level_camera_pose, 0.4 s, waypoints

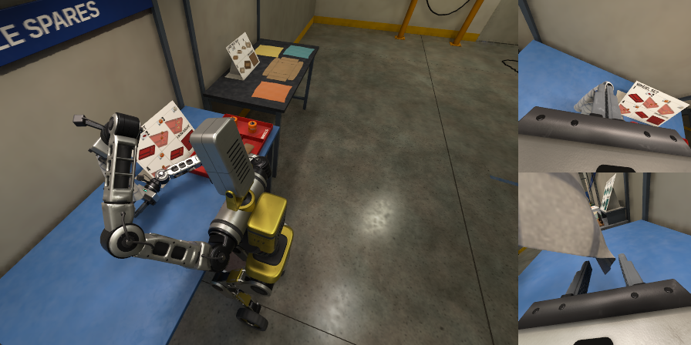R -566 895 582, -48 15 -87, -88 0 48, 50. L -502 502 563, -74 61 28, 24 -15 96, 2. Base. Camera 1005, 0 74 68, 100 0 0
R358724395452515413412500548050 L375625391426561528524485596002 B500500500

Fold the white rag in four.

R358724395452515413412500548004 L375625391426561528524485596003
